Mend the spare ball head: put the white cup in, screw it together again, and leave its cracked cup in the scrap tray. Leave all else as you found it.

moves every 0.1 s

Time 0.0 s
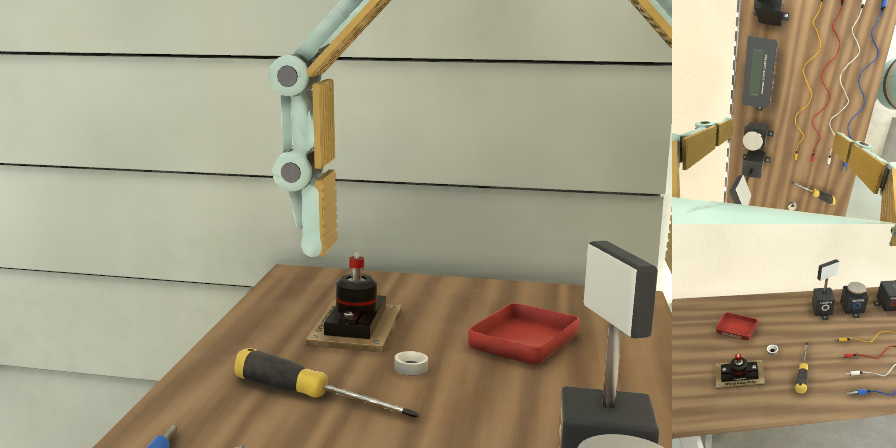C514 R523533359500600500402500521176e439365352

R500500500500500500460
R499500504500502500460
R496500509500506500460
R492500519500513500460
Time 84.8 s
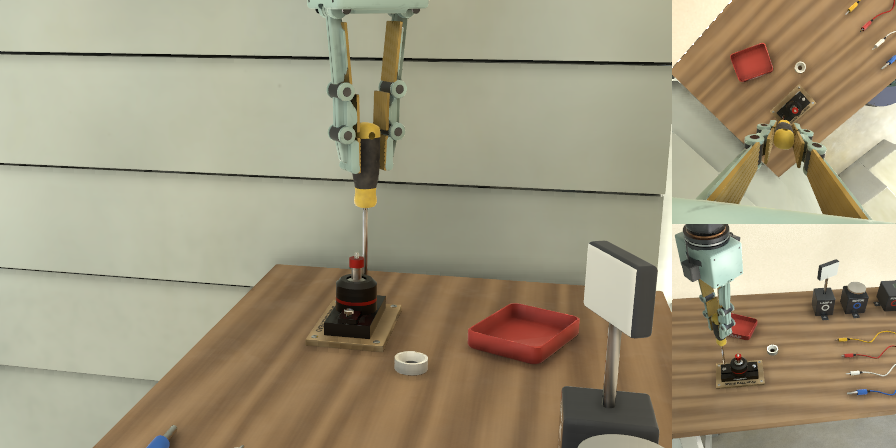C514 R510543504500600500411500455030e443395431

R499500500500540501500
R499500500500540501500
R499500500500540500500
R499499500500540500500
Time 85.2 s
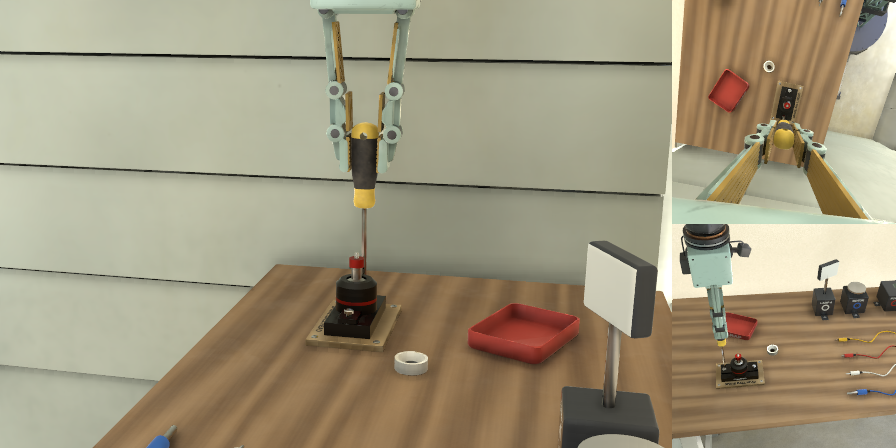C514 R510543504500600500402500522030e443395431

R499499500500539500500
R500500500500540500500
R499500501500540500500
R499500501500540500500
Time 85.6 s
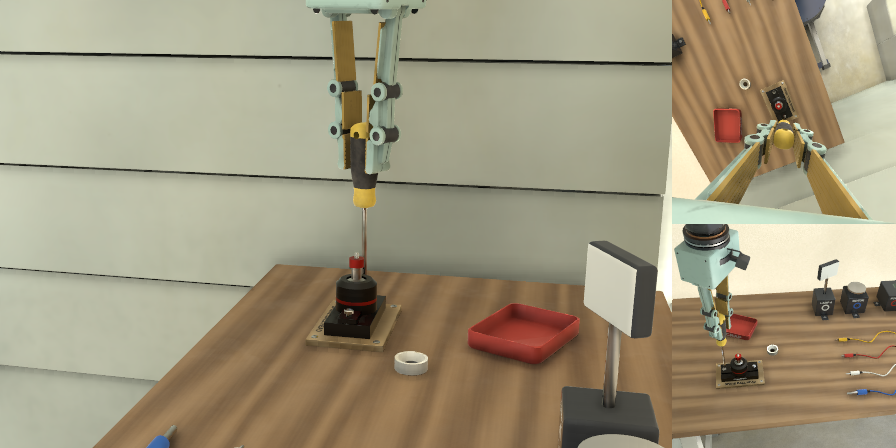C514 R509543505500600500432500574030e442394431

R499500501500540500500
R500500501500540500500
R500500501500540500500
R500500501500541500500
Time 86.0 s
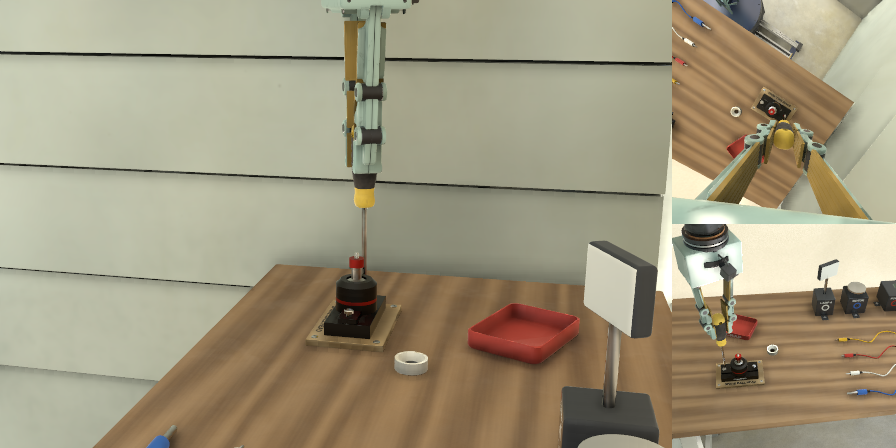C514 R509543505500600500479500598030e442395431

R500500501500540500500
R500499501500540500500
R500499501501540500500
R500500500501540500500
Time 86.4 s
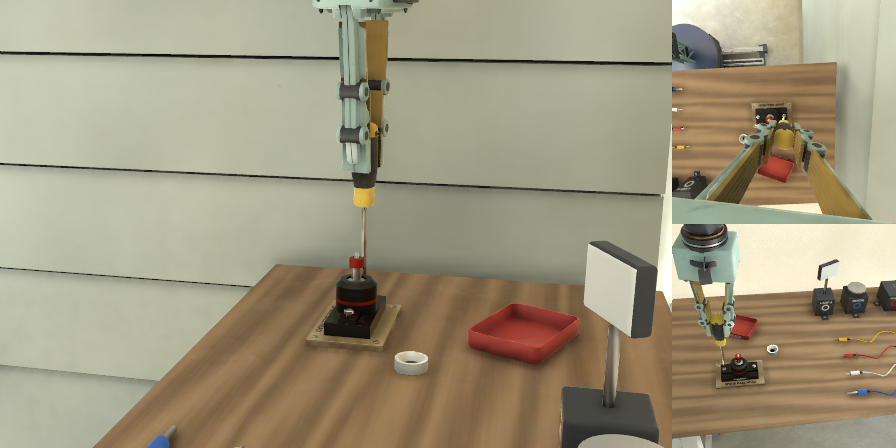C514 R509542505500600500540500592030e442395431

R501500500500540500500
R501500501500540500500
R501500501500540500500
R500500500500540500500
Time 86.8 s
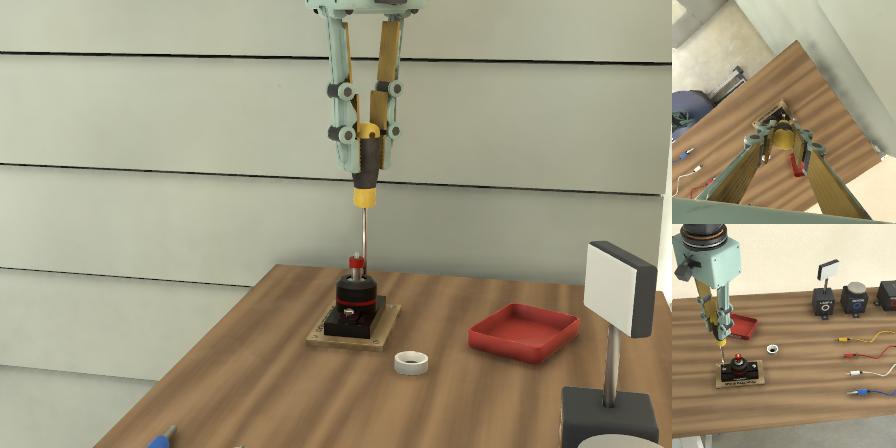C514 R510543506500600500589500546030e443395431

R501499500500540500500
R501499500500540500500
R501500500500540500500
R501500500500541500500
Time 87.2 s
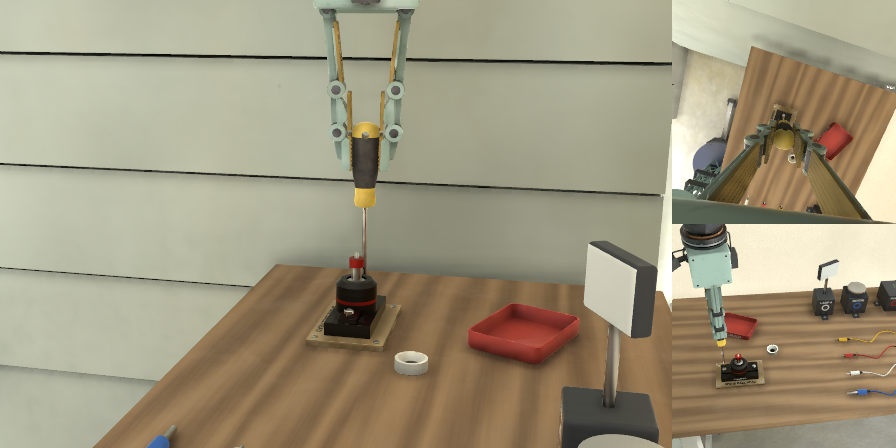C514 R510543506500600500599500486030e443395432

R501501500500533500500
R500505500500516500500
R500506500
R500505500
hold
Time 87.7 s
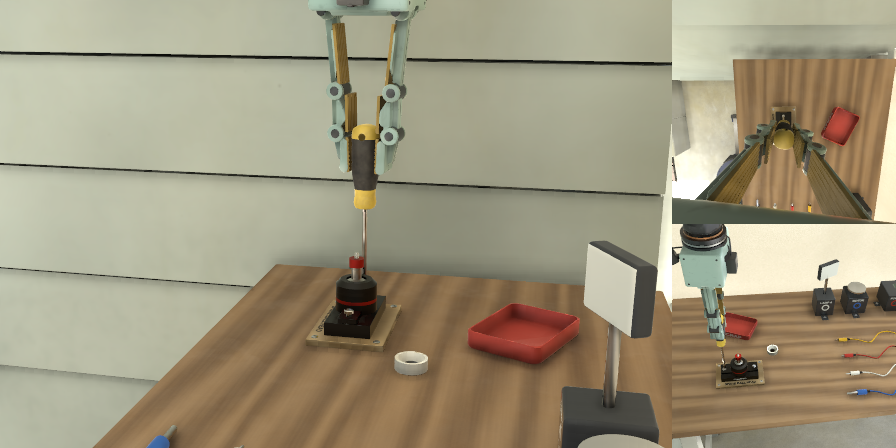C514 R510543506500600500594500465030e443396432

hold
R500500500
R500497500
hold
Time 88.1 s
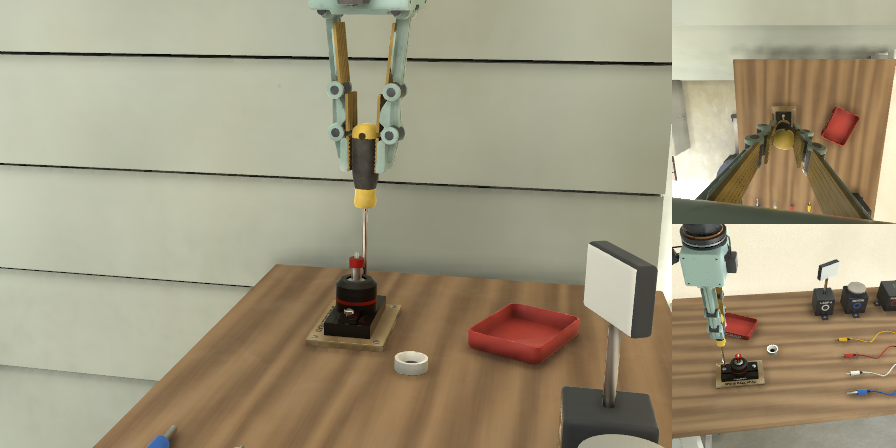C514 R510543506500600500594500465030e443396432

R500498500500500500500
R500501500
R500502500500501500500
R500503500
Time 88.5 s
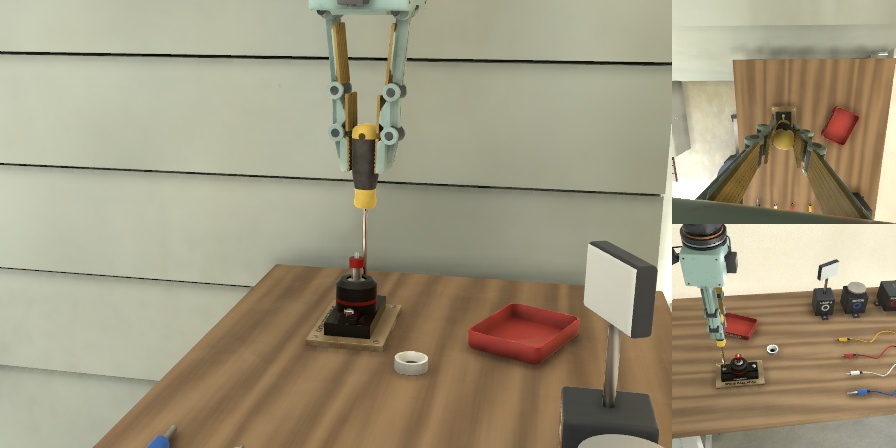C514 R510543506500600500593500464030e443396432

R500503500
R500503500
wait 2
R500500500
R500497500
R499496499
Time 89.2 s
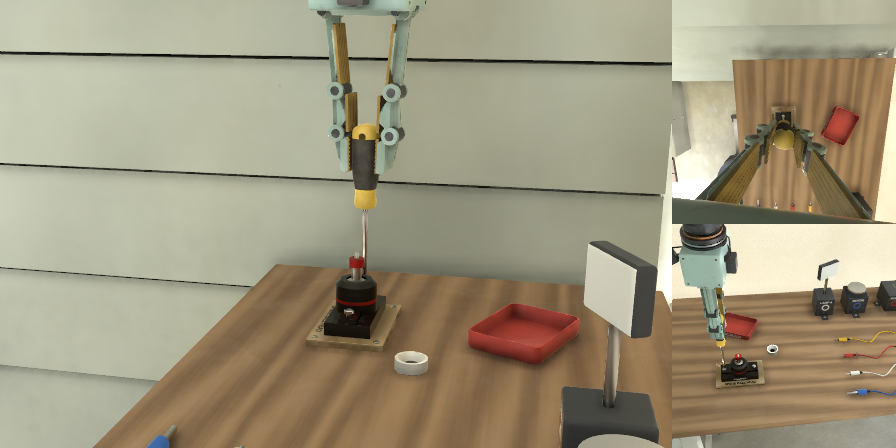C514 R510543506500600500593500464030e443396432

R499498498
R500502499
R500503500
R500503500
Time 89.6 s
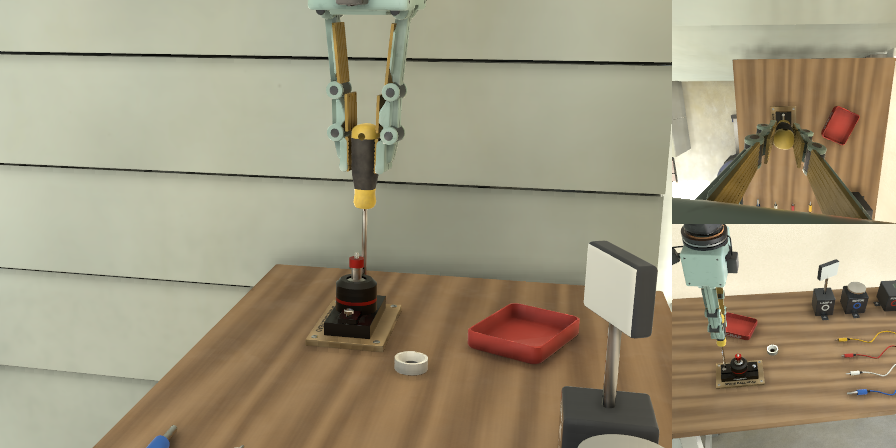C514 R510543505500600500593500464030e443395431

R500503500
hold
R500503500
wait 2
R500500500
R500497500
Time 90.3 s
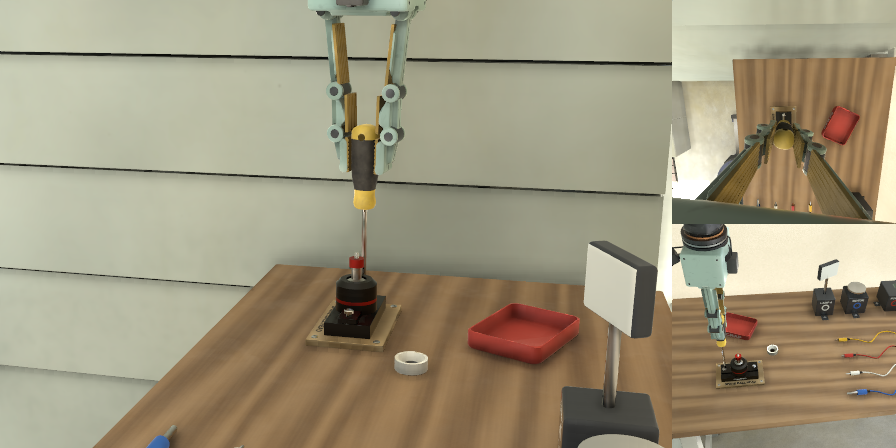C514 R510543505500600500593500464030e443395432

R500496501
R501498502
R501502502
R500504501
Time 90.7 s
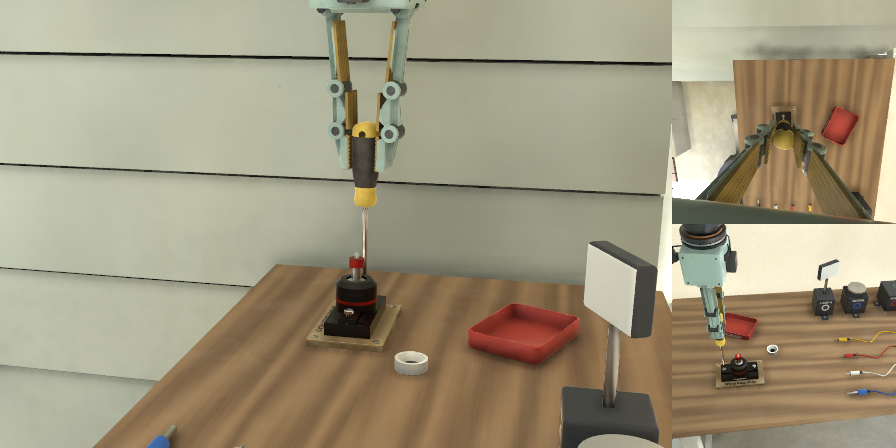C514 R510543506500600500593500464030e443396432

R500503500
R500502500
hold
R500501500
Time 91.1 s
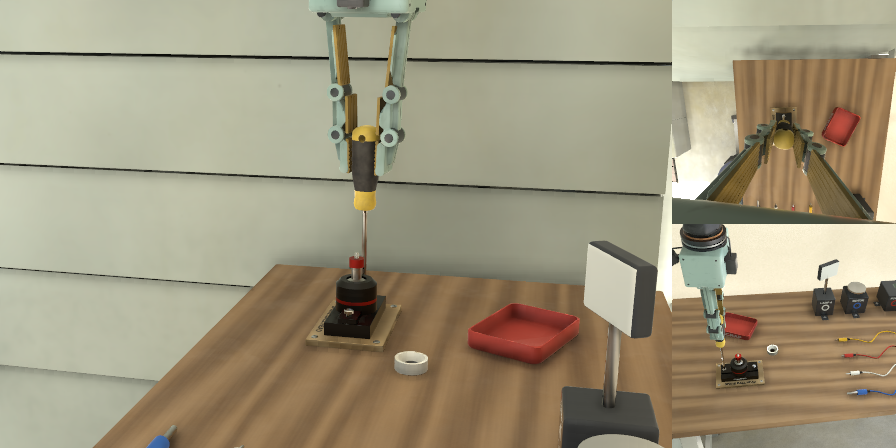C514 R510544506500600500593500464030e443396432

hold
hold
R500502500500483500500
R499502500500466500500
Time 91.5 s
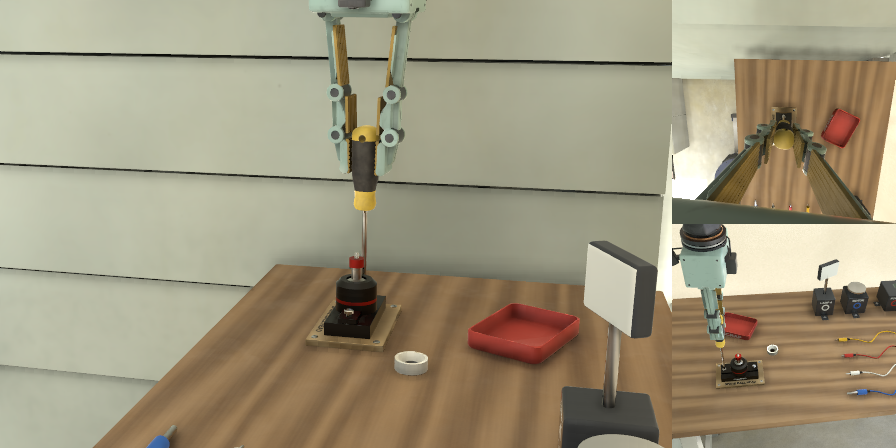C514 R510544506500600500594500467030e443396432

R498502500500460499500
R498503500500459499500
R499503500499459500500
R500502500499460500500
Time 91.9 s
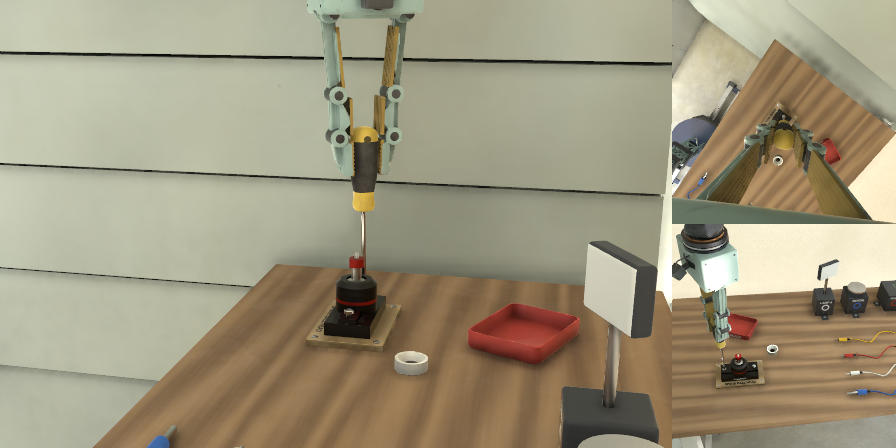C514 R509544506501600501596499526030e443395432

R499502499499460500500
R498502498500459500500
R499502498499459500500
R500502499499460500500
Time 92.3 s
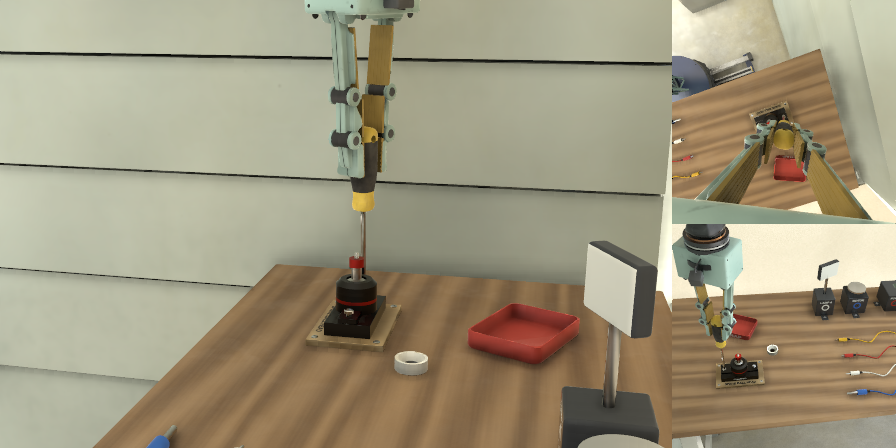C514 R509544506500600501558499582030e442395431

R499502499499460500500
R500502498499459500500
R500502498499459500500
R500502498499460500500
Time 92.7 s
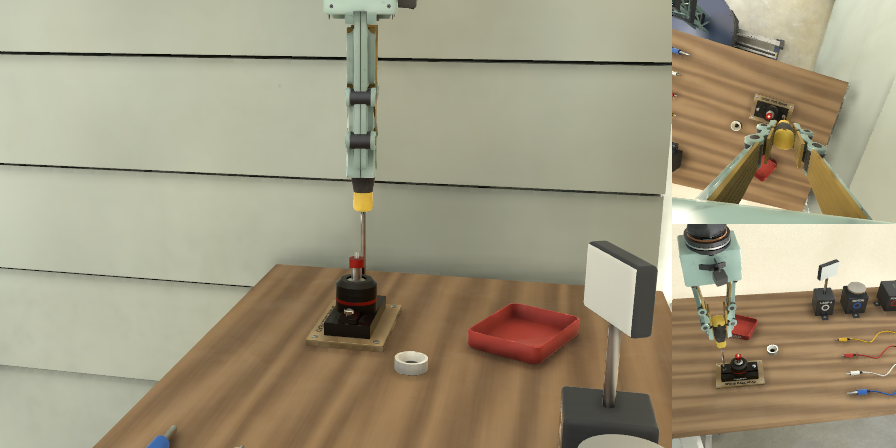C514 R509544505500600501508499600030e442395431

R500502498498460500500
R500502498498459500500
R501502498498459500500
R501502498499460500500
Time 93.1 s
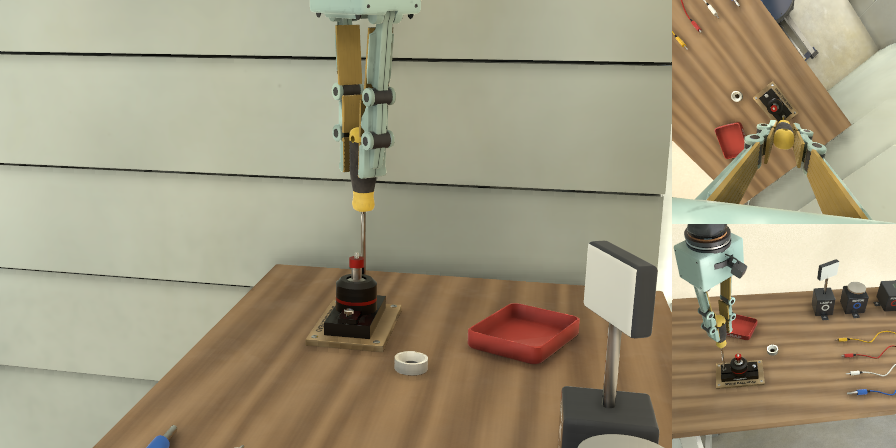C514 R509544505500600501443499582030e443394431

R501502498499460500500
R501502498498460499500
R501502499498460499500
R502502499498459499500
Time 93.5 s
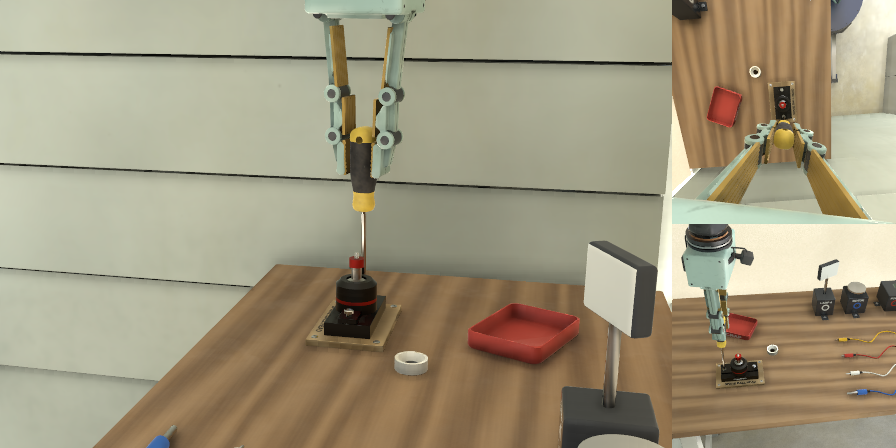C514 R509544504500600501406499535030e443394430

R502502499498459500500
R502502499499460499500
R502502499499460499500
R502502500498460499500
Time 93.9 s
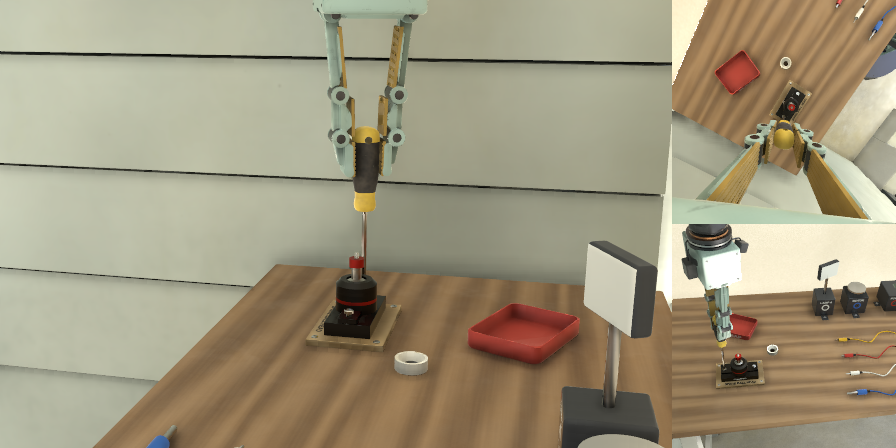C514 R510544504499600502403500474030e444395430

R502502501498460499500
R501502501499459498500
R501502500499459498500
R501502500499460499500
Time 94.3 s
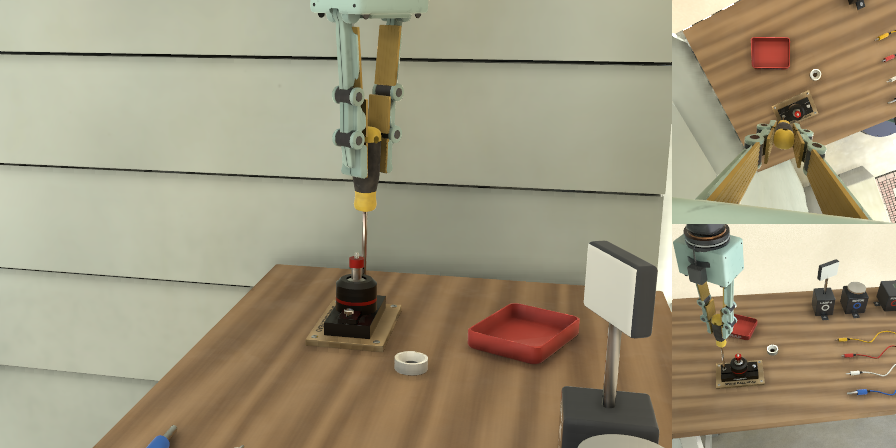C514 R511544505499600501436500423030e444395431

R501501501499465499500
R501497500499480499500
R500495499499499499500
R500495499499520499500
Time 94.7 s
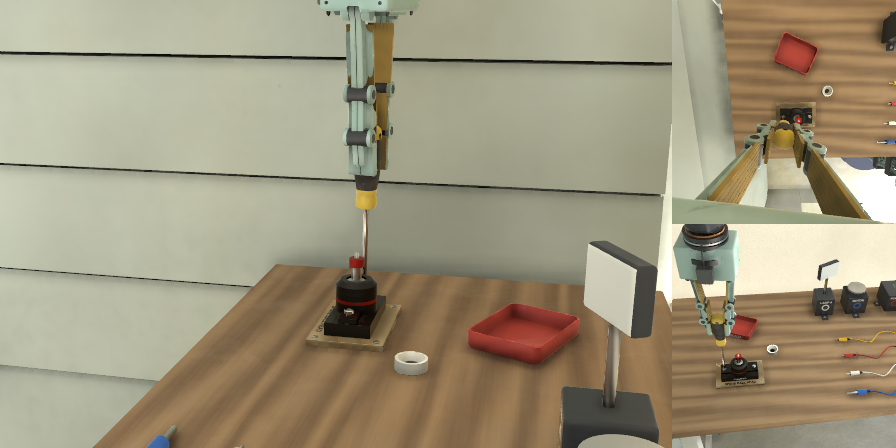C514 R511543505500600500463500407030e444395431

R499498499500534499500
R499500499500539500500
R499500499500540500500
R499500499500540501500
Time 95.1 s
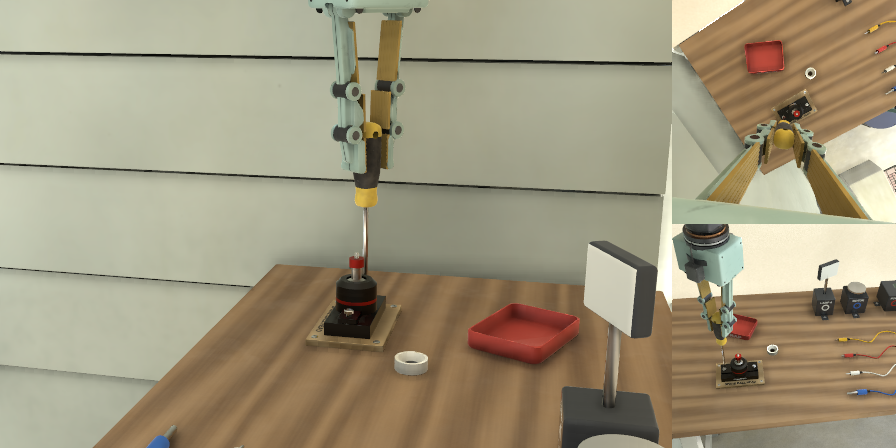C514 R511542504500600500423500436030e443395431

R499500499500540500500
R499500500500540500500
R498499500500540500500
R499499500500540500500
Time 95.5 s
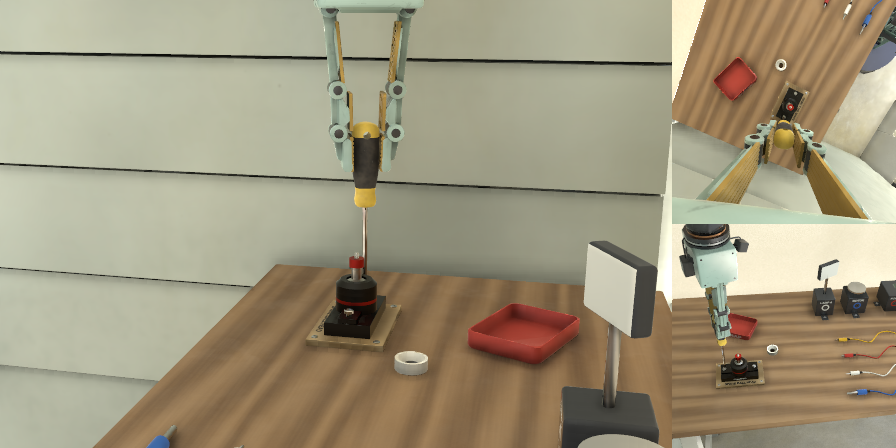C514 R510542504500600500400500499030e443394431

R499500500500540500500
R499500500500540500500
R498500501500540500500
R499499501500540500500
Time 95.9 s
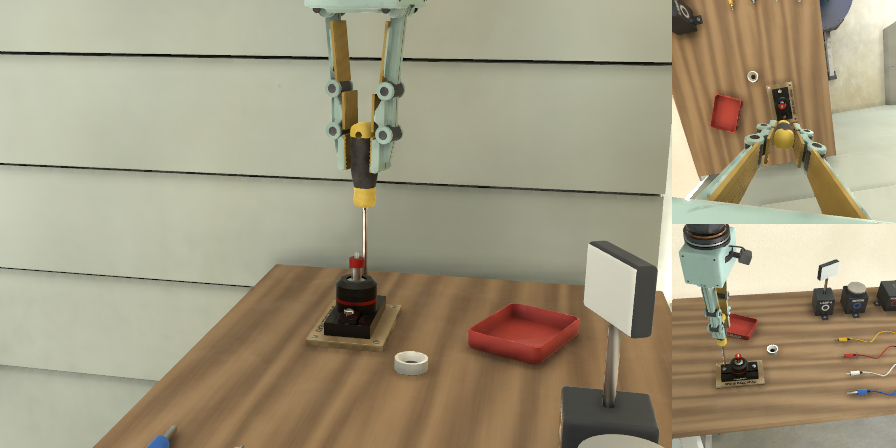C514 R510542504500600500414500550030e442394431

R499500501500540500500
R499500501500540500500
R499500501501540500500
R500500501500540500500
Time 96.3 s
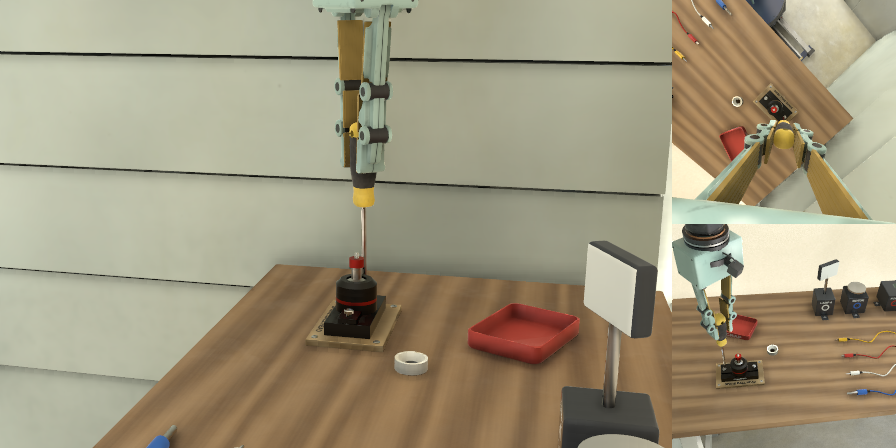C514 R509542505500600500465500594030e442394431

R500500501500540500500
R500500502500540500500
R500499502500540500500
R500499502500540500500
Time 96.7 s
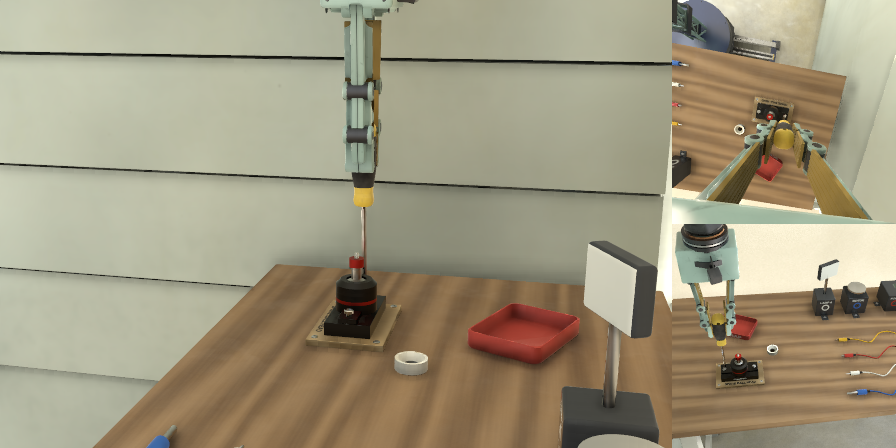C514 R509542505500600500525500597030e442395431

R500500501500540500500
R500500501501540500500
R501500501501540500500
R501500501500540500500
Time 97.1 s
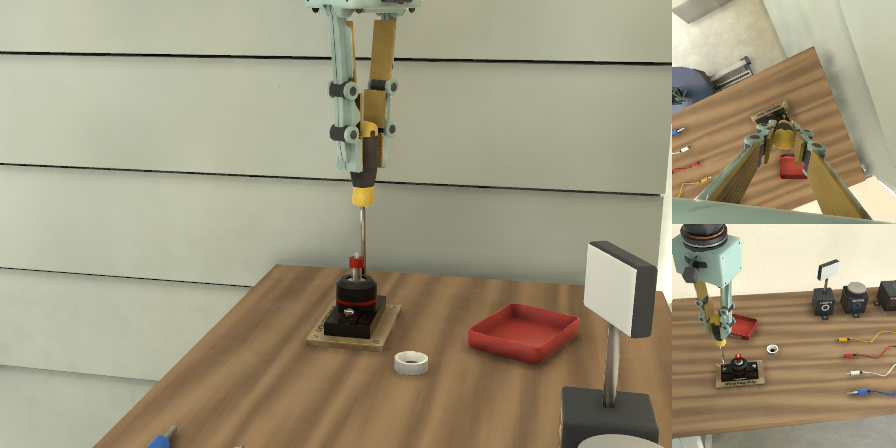C514 R509542506500600500576500565030e442395431

R501500501500541500500
R501500500500540500500
R501499500500540500500
R502500500500540500500
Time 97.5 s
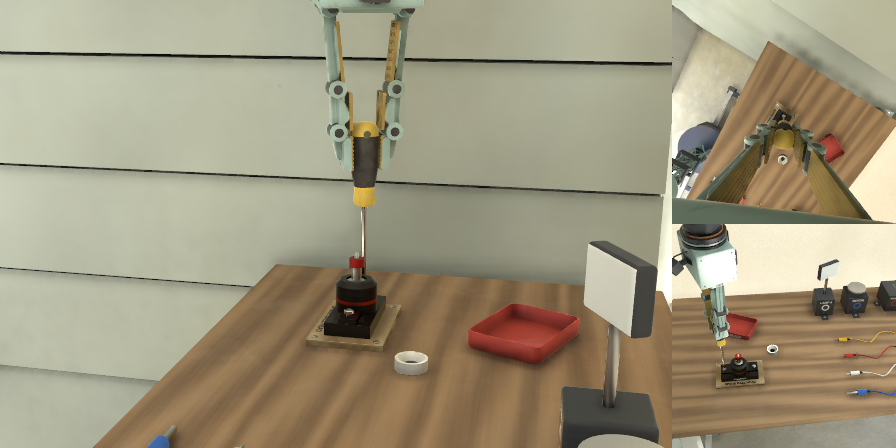C514 R510542506500600500600500509030e443395432

R502500500500540500500
R501501500500532500500
R500504500500517500500
R500506500
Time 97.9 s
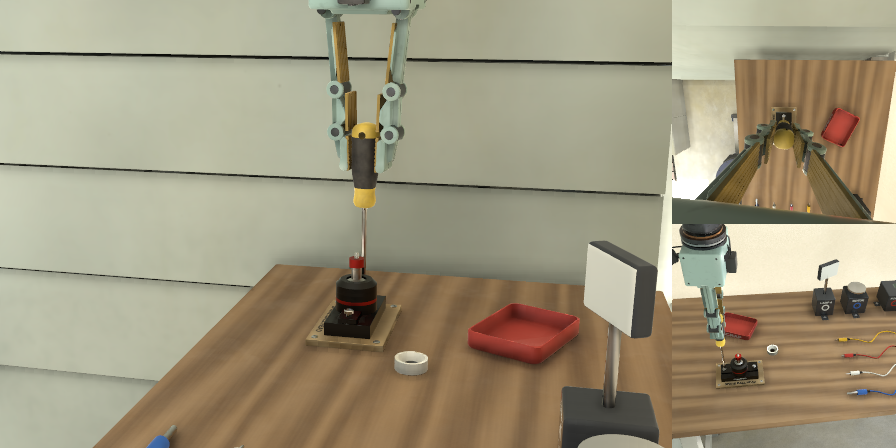C514 R510543506500600500594500466030e443396432

hold
hold
R499502500500483500500
R499501500499466500500
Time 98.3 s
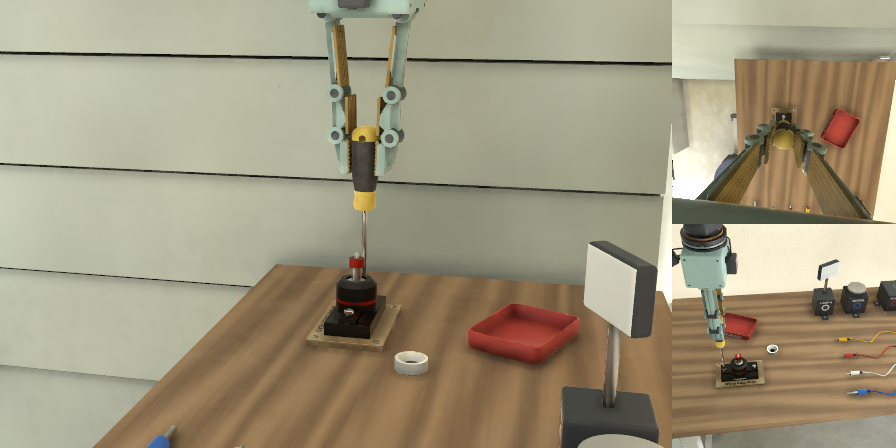C514 R510544506500600501596500473030e443396432

R498501500499459500500
R498501500500459500500
R498501499500459500500
R499501499499459500500
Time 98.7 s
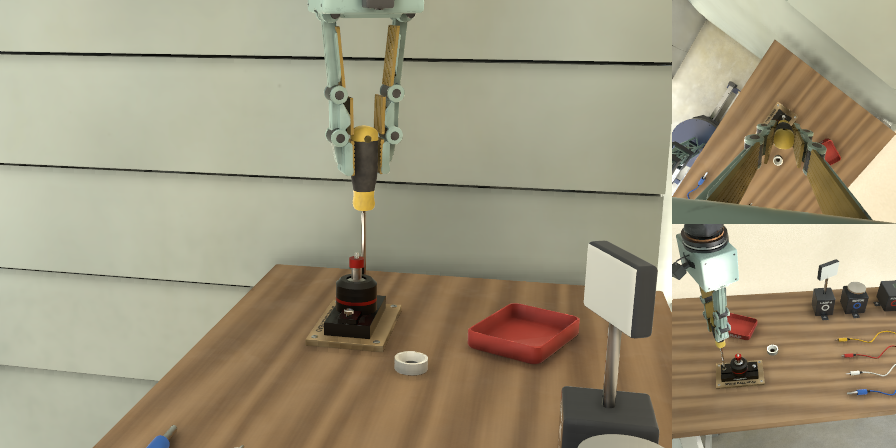C514 R509544506500600501596499526030e443395432

R499501499499460500500
R499501499499460500500
R499501498499459500500
R500501499499459500500
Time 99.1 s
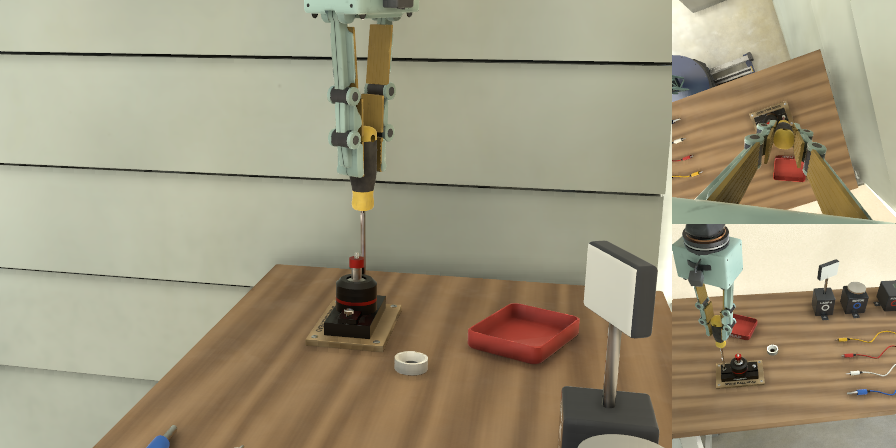C514 R509544506500600501557499582030e442395431

R500501498499460500500
R500502498499460500500
R500502498499460500500
R500502498498460500500
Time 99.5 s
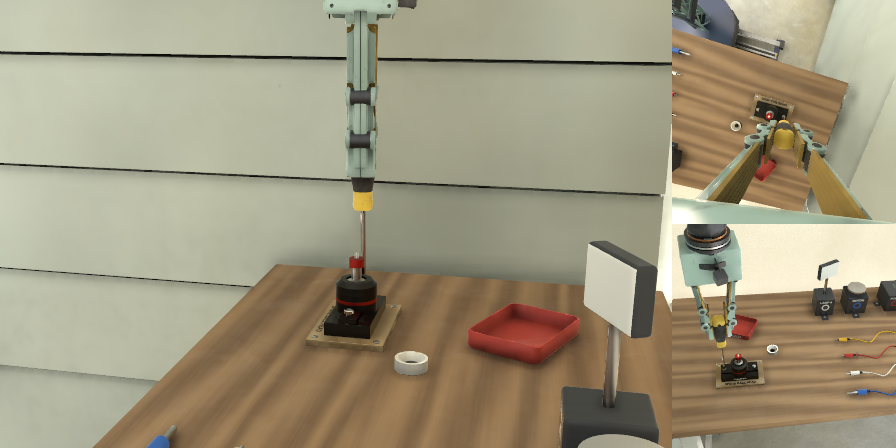C514 R509544505500600501500499600030e443394431

R500502498498460500500
R500502498499460499500
R501502497499460500500
R502502498498460500500
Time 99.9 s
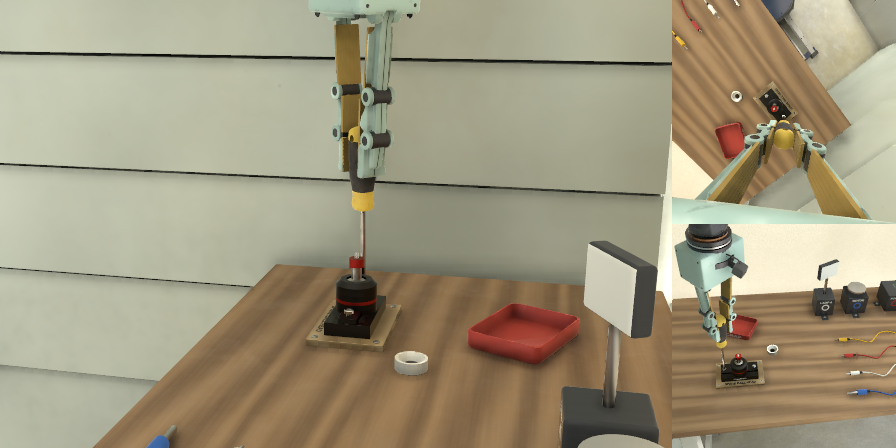C514 R509544504500600502443499582030e443394430

R502502498498460499500
R501502498499460499500
R502502499499459499500
R502502499498459499500
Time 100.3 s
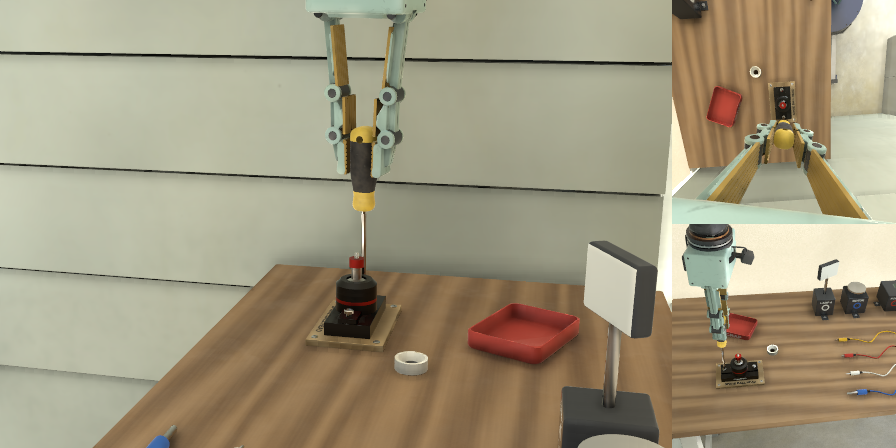C514 R510544504499600502406499534030e443395430

R501502500498460499500
R501502499499460499500
R502502500499460499500
R502502500499460499500
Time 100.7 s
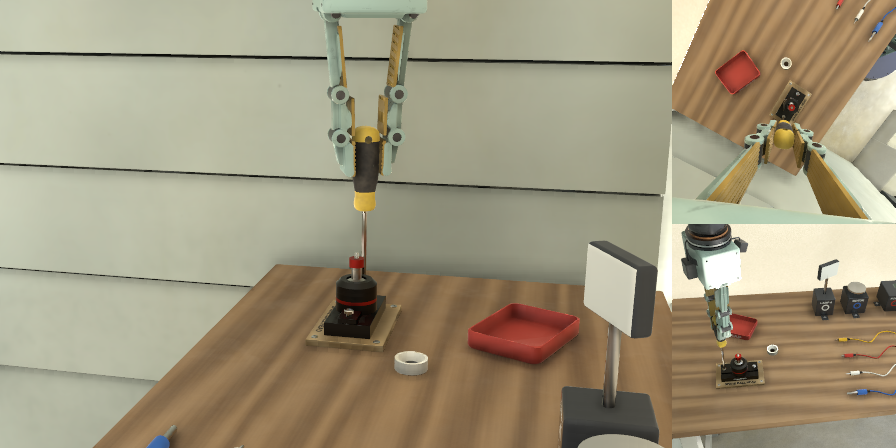C514 R510544504499600501402500481030e443395430

R502502501499460499500
R502502500499459499500
R502502500499459499500
R501502501499460499500
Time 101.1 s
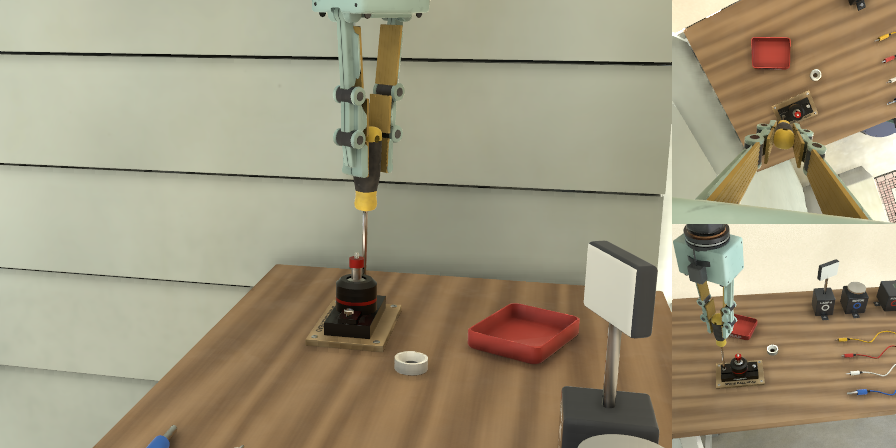C514 R511544505499600501436500423030e444396431

R501501501499465499500
R500497500500480498500
R500494499500499499500
R500494499499520499500
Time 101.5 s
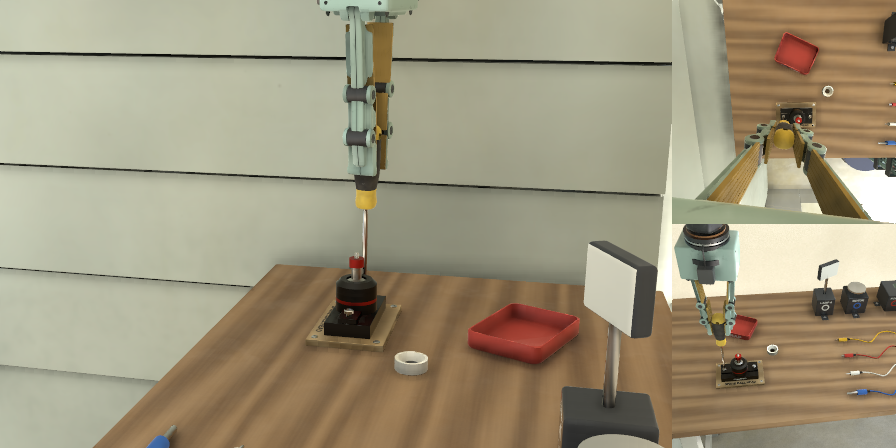C514 R511542505500600501462501408030e443395431

R500498499499534500500
R499501499500540500500
R499500499500540500500
R499499499500540500500
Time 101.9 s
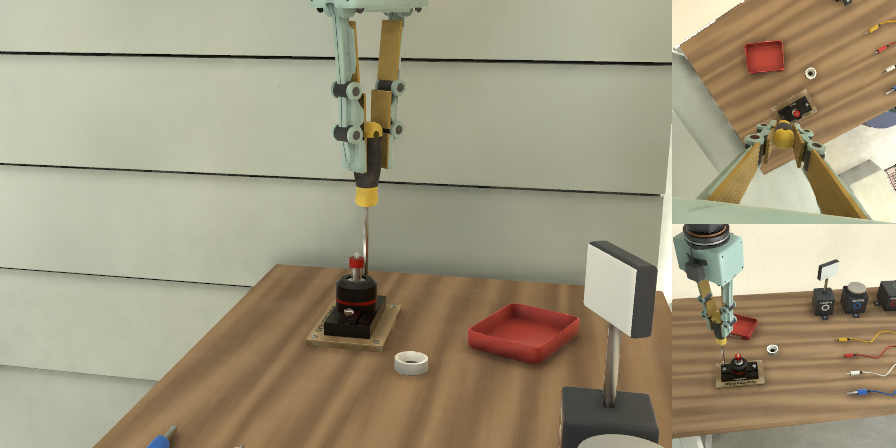C514 R511542504500600500419500442030e443395431

R499499499500540500500
R498500499500540500500
R498500500500540500500
R499500500500540500500
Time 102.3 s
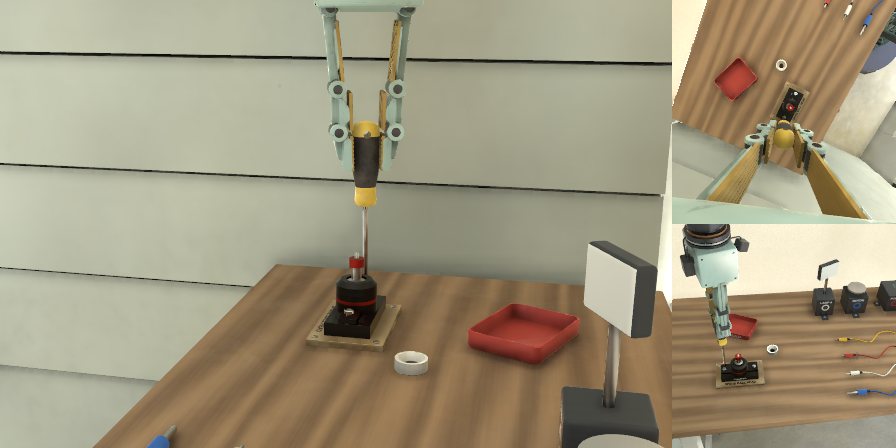C514 R510542504501600500400501499030e442394430

R499500500500540501500
R498500500500540501500
R498500501500540500500
R499499501500540500500
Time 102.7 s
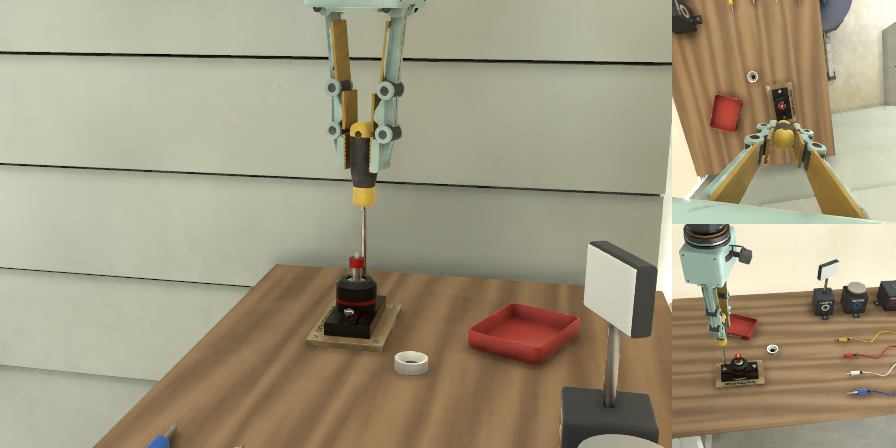C514 R509542504500600500413500550030e442394431

R499499501500540500500
R499500501500540500500
R499500502500541500500
R499500502500540500500
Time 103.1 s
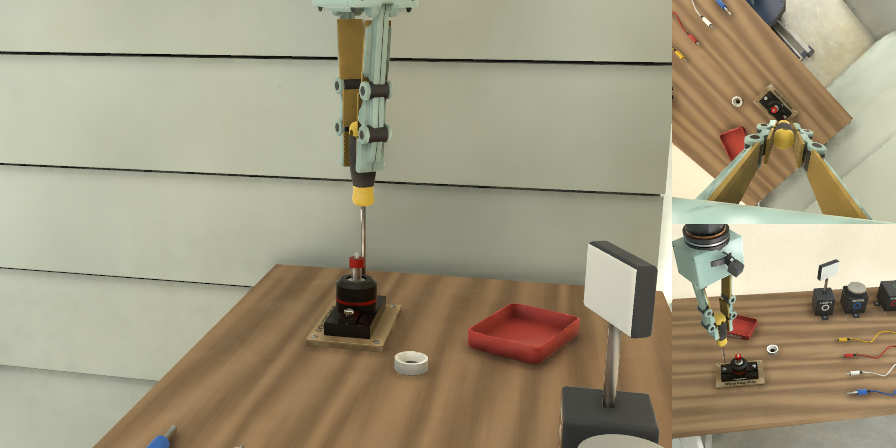C514 R509542505500600500465500594030e442394431

R500500501500540500500
R500500501500540500500
R500500501500540500500
R500500502500540500500
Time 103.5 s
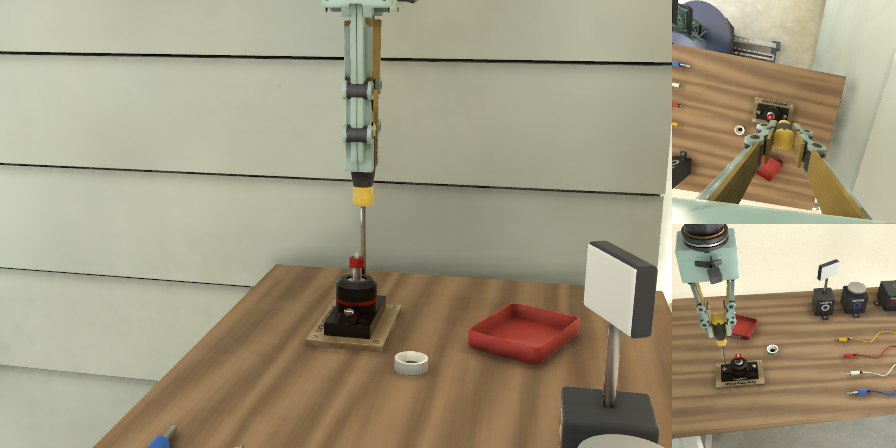C514 R509542505500600500518500598030e442395431

R500500502500540500500
R501500501500540500500
R501499501500540500500
R501499501501540499500
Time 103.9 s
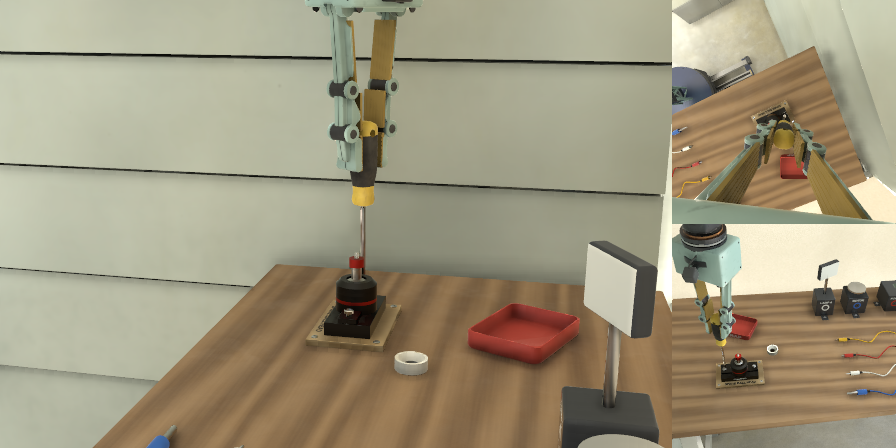C514 R509542506500600500576501565030e442395432

R501500501500540499500
R501500501500540500500
R502500501500541500500
R502500500500541500500
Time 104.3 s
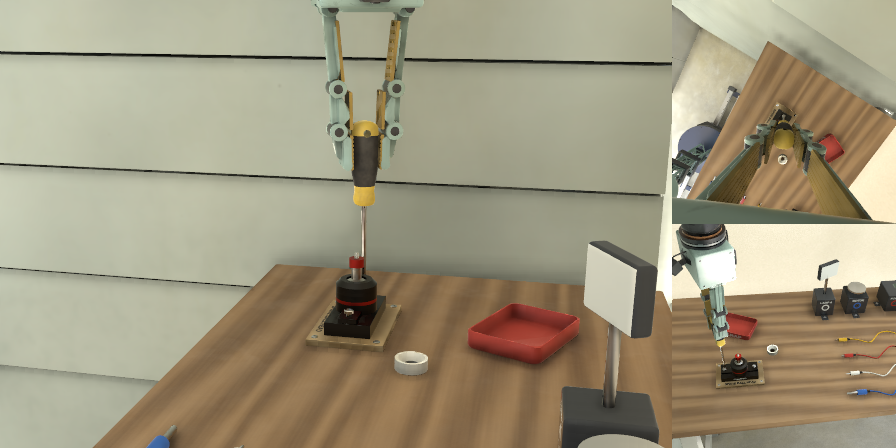C514 R510542506500600500600500509030e443395432

R501499500500540500500
R501501500500532500500
R501504500500516500500
R501506500500504500500
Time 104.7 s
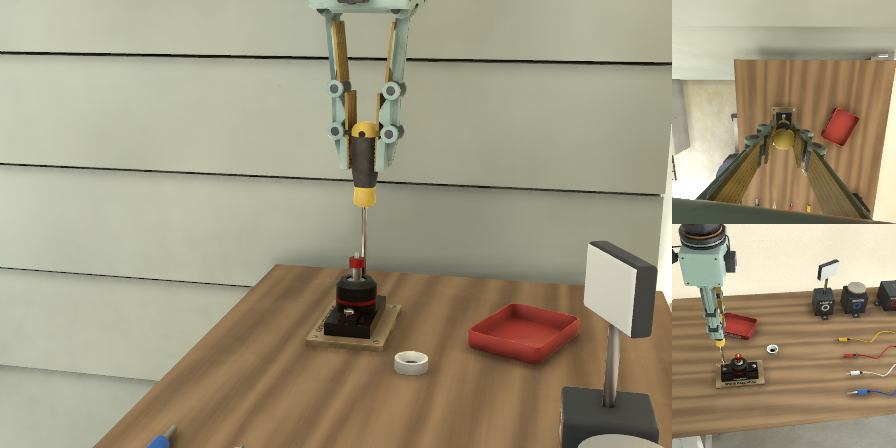C514 R510543506500600500594500465030e443396432

R500504500
hold
hold
hold
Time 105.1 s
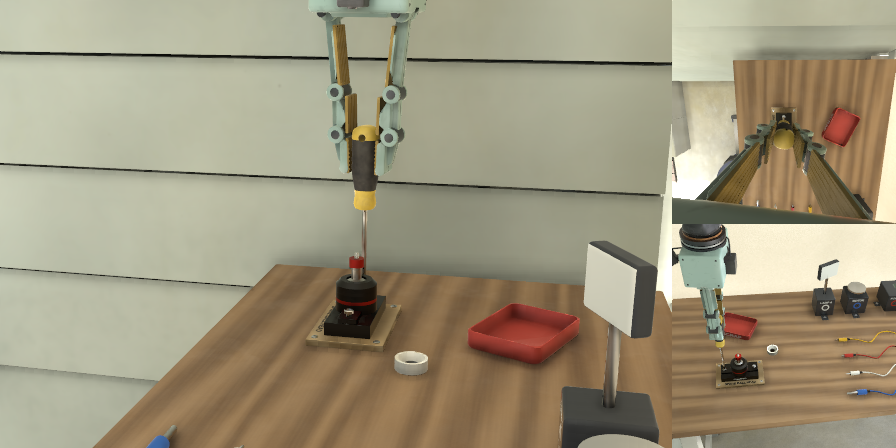C514 R510544506500600500594500465030e443396432

R499501499500483500500
R498501500500466500500
R498501500500459500500
R498502500499459500500
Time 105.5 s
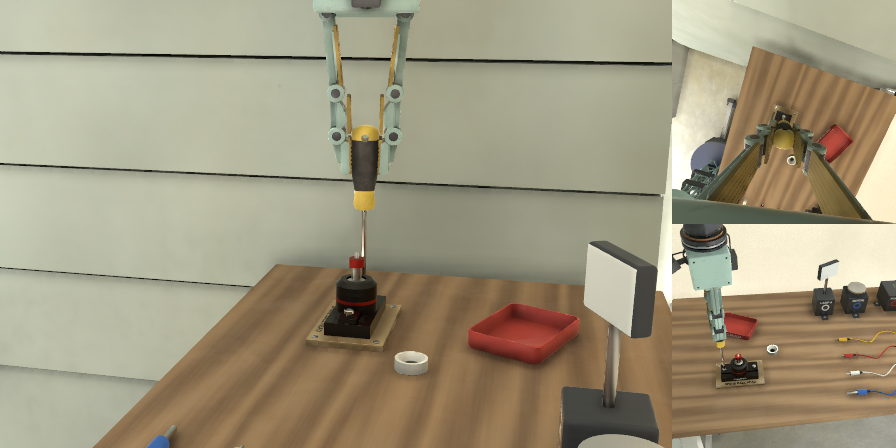C514 R510544506500600500600500504030e443396432

R498502499500460500500
R498502499500460500500
R499502498499459500500
R499502499499459500500
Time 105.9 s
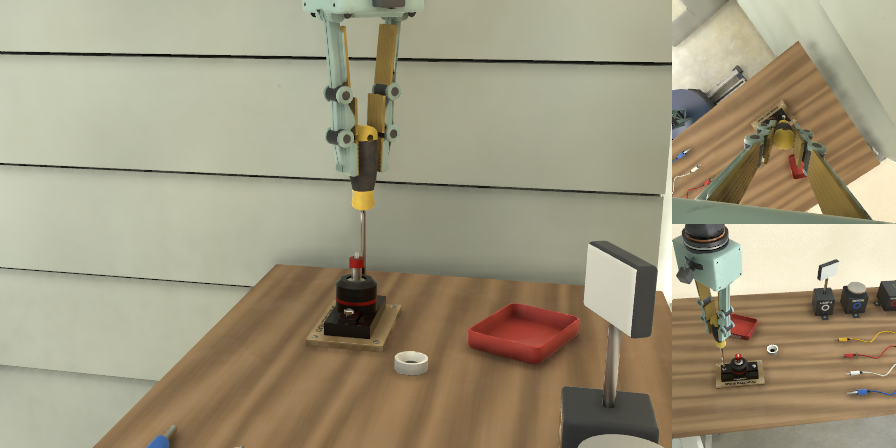C514 R509544506500600501579499561030e442395431

R499502499499460500500
R499502498499460500500
R500502498499459500500
R500502498499459500500
